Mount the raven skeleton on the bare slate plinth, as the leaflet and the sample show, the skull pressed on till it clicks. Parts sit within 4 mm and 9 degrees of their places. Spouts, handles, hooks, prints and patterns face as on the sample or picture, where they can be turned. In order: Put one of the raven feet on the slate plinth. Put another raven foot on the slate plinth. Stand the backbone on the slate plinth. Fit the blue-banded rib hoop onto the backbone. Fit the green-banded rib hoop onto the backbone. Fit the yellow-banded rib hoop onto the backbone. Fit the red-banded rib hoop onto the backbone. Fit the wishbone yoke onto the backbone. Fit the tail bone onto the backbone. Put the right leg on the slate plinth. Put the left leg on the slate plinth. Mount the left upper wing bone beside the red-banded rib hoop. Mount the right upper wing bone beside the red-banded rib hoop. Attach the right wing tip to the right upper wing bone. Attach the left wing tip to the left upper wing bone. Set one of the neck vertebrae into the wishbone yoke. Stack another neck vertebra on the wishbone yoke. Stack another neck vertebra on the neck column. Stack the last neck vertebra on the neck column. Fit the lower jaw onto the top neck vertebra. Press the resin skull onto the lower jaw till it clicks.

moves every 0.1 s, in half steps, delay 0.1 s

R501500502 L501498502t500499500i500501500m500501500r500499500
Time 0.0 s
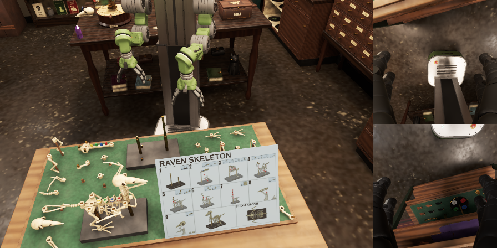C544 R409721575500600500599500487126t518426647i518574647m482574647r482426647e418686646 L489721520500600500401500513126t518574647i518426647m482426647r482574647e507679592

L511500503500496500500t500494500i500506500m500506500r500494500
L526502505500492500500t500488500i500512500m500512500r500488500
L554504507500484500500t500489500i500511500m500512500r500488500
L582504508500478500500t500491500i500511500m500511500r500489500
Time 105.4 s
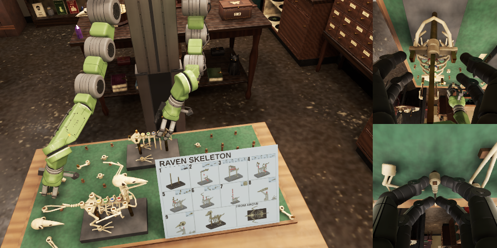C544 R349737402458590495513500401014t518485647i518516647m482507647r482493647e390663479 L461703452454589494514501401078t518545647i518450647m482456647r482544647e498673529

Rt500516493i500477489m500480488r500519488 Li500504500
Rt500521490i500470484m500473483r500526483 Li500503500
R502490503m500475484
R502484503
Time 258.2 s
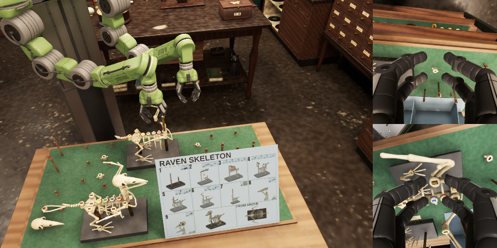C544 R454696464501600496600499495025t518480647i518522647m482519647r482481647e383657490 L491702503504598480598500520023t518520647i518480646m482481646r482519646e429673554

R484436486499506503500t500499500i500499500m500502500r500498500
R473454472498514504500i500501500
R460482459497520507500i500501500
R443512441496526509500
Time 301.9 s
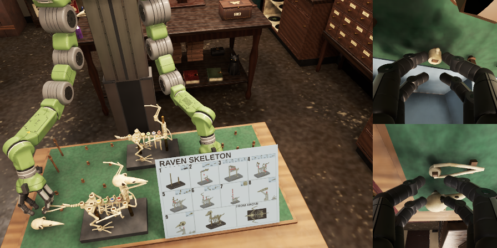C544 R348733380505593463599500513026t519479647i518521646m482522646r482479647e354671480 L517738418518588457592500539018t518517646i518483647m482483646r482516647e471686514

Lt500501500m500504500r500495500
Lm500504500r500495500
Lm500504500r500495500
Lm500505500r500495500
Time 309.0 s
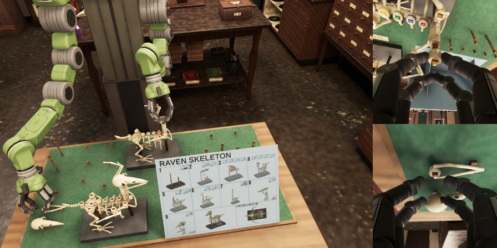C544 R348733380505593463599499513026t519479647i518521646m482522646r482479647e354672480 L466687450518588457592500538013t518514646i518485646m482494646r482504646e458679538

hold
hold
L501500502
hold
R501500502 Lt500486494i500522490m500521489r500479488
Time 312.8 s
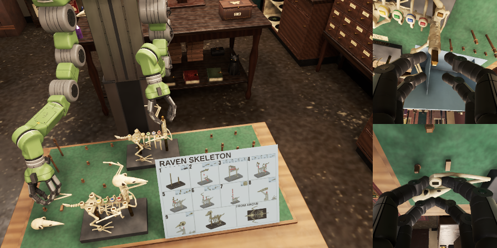C544 R358725387505592462599500513013t519487646i518516646m482505645r482495645e358674487 L467685449518588457592500538025t518521646i518480646m482479647r482520647e457678537

R595456554 L561448455
R595456554 L578446447
R595456554 L588452453
R595456554 L597470475
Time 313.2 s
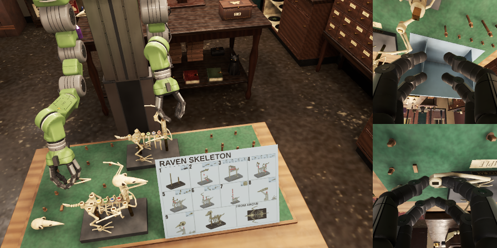C544 R377715398505592462599500513013t519487646i518516646m482505645r482495645e364675496 L478675441518589457592500538024t518520646i518480647m482480646r482520647e460672525

R594456557 L606490500
R595454559 L611508523
R594452557 L608516534
R593452555e517494504 L602522536e526510512
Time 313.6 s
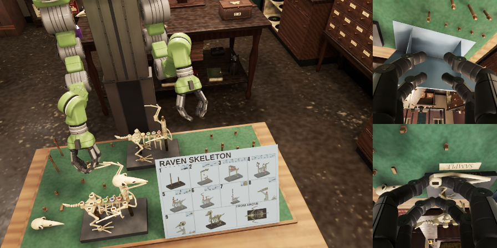C544 R396707409505592462599500513013t519487646i518516646m482505645r482495645e369674501 L499672439517589457592500538024t518520646i518480647m482480646r482520647e466669519

R593456555 L593522532499500498500
R592456554 L571516524
R592456554 L546510517
R591454552 L521504511
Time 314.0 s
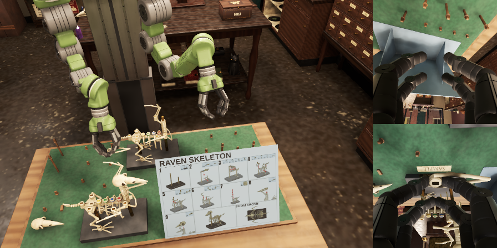C544 R416697420505592462599500513013t519487646i518516646m482505645r482495645e375671503 L518677445517588456593501538024t518520646i518480647m482480646r482520647e472670520

R590454555
R589454556
R589454556502500499500 L497498502
R590454555
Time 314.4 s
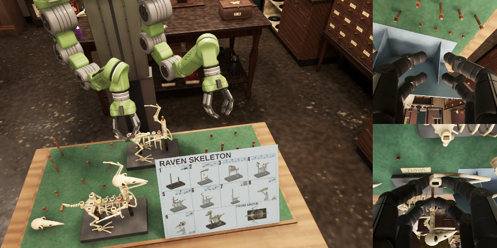C544 R435688431505592462599500513013t519487646i518516646m482505645r482495645e383666503 L521677446518588456593500538024t518520646i518480647m482480646r482520647e473671521

R590454555
R589456553
R584458552
R568466542
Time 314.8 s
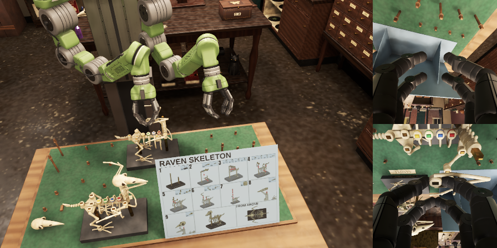C544 R453679442504593463599501513013t519487646i518516646m482505645r482495645e395659503 L521678446518588456592500538024t518520646i518480647m482480646r482520647e473671521

R549480533
R526502519
R508516509
R498516504
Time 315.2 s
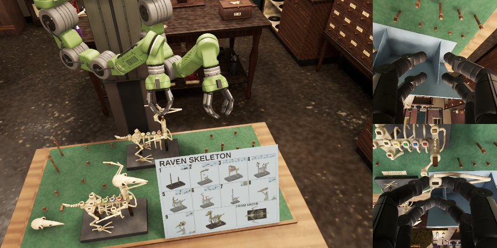C544 R465675448504593463599501513013t519487646i518516646m482505645r482495645e402654504 L522678446518588456592500538024t518520646i518480647m482480646r482520647e473671521

R497506502
hold
hold
hold
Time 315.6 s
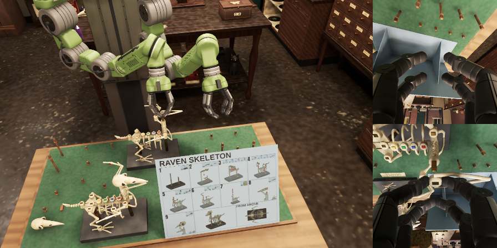C544 R465678449505593463599500513013t519487646i518516646m482505645r482495645e402656504 L521677446518588456592500538024t518520646i518480647m482480646r482520647e473671521

hold
R494498501 L496498500
L494496501
L494496501
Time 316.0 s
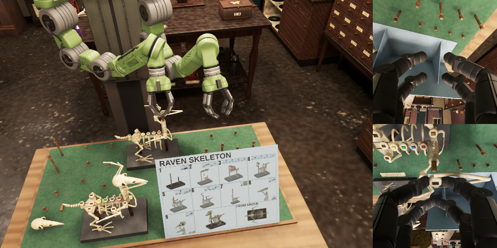C544 R465678449505593463599500513013t519487646i518516646m482505645r482495645e402656504 L521678446518588456592500538024t518520646i518480647m482480646r482520647e473671520

hold
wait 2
R498500504
R496506505500498500500
R496510505501498502500
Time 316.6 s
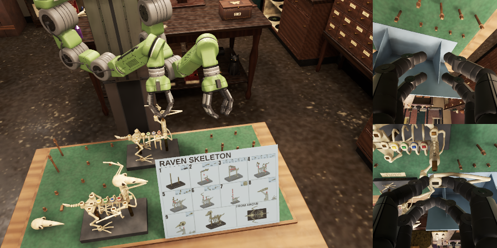C544 R465678449505593463599500513013t519487646i518516646m482505645r482495645e402656504 L521677446518588456592500538024t518520646i518480647m482480646r482520647e473671520

R496510505
R497508507
R496510505
R498510504
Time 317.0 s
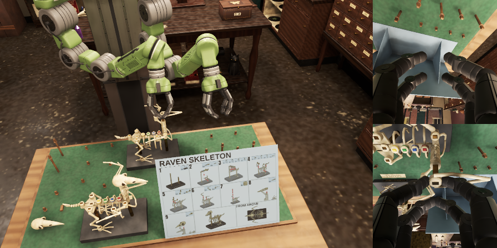C544 R465680449504593463599501514013t519487646i518516646m482505645r482495645e401657505 L521677446518588456592500538024t518520646i518480647m482480646r482520647e473671520

R497510502
R497510502t500520490
R497512502
R498512501
